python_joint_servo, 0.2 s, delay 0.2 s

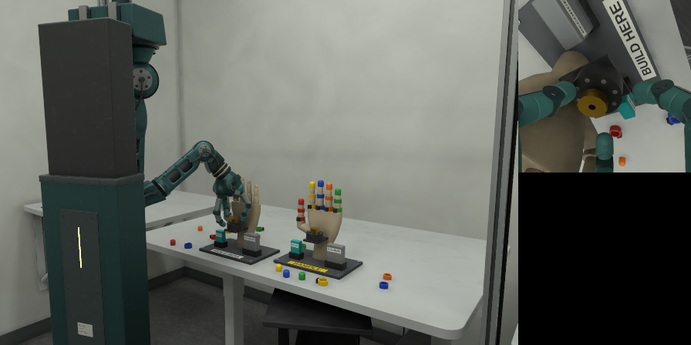R joints 42 -12 139 -14 -86 -143, 292 -192 123, 24 2 -97, -20 98 -3, 60, tips 0 -39 153, 33 19 152, -33 19 153. Torso joints 663. Base. Camera -947 -744 459, 93 34 -14, 34 -94 0
arm.servo_j([0.733, -0.214, 2.426, -0.250, -1.493, -2.497])
arm.gripper.move(0.060)
arm.move_thumb(0.000, -0.039, 0.153)
arm.move_index(0.033, 0.019, 0.152)
arm.move_middle(-0.033, 0.019, 0.153)
torso.move(0.663)
base.move(0.000, 0.000, 0.000)

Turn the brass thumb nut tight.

arm.servo_j([0.733, -0.284, 2.483, -0.250, -1.480, -2.493])
arm.gripper.move(0.061)
